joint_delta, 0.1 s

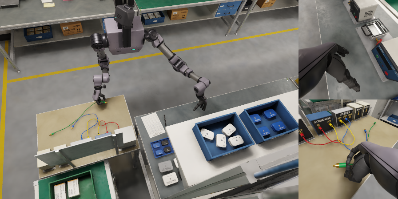R joints -21 -5 135 -11 -81 62, 356 -265 74, 26 43 -86, 56 -79 -23, 0, tips 15 37 108, 21 52 109, 5 45 63, -12 43 56, -28 40 51. L joints 45 37 61 -162 89 -92, 645 511 183, 43 -35 -83, 9 -90 42, 96, tips 15 12 123, 26 -106 124, 5 -106 125, -16 -106 122, -40 -102 103. Torso joints 442. Base. Camera 1245 -206 1561, -48 20 -85, 25 96 9

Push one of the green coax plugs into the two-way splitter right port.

R512515495464481599501t501508496i500493496m500500500r500500500l500500500 L501500499499500500500t500500500i500500500m500500500r500500500l500500500
